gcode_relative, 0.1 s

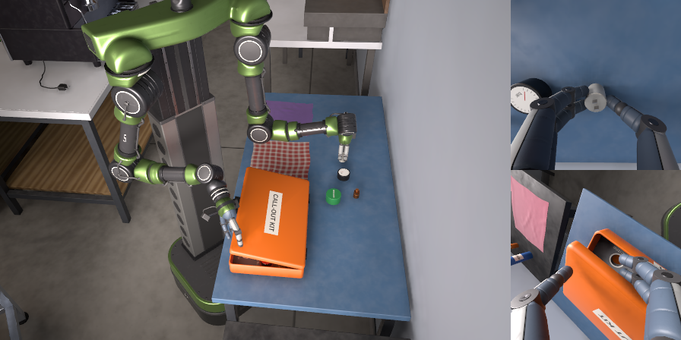R 414 -142 132, 47 -8 -88, -87 15 -48, 66, tips 0 -42 145, 12 41 147, -12 41 147. L 292 521 35, 1 0 -100, -64 77 -1, 23, tips 0 22 145, 12 -18 146, -12 -18 146. Base. Camera 1193 -591 1334, -58 41 -70, 61 79 -5

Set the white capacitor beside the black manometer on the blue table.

T1 G91 G1 X0.0 Y0.0 Z0.0 A0.0 B0.0 C0.0 S65.3
T2 G91 G1 X0.0 Y0.0 Z0.0 A0.0 B0.0 C0.0 S27.8
T2 M100 (thumb) 0.0 1.8 0.0
T2 M100 (index) 0.0 -1.6 0.1
T2 M100 (middle) 0.0 -1.6 0.1
